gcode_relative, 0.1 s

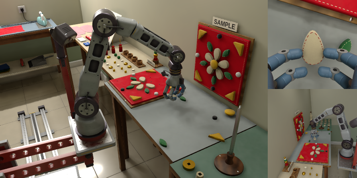R 773 -108 47, -1 0 -100, 92 39 -1, 35, tips 19 -24 131, 18 27 131, -18 18 128, -18 -17 128. Base. Camera 206 -1093 756, 28 82 -50, 93 -35 -5

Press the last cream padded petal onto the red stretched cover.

G91 G1 X1.3 Y26.3 Z1.0 A0.0 B0.0 C7.0 S19.9
M100 (index) 0.0 -1.4 -0.6
M100 (middle) 0.0 -1.1 -0.3
M100 (ring) 0.0 1.1 -0.4
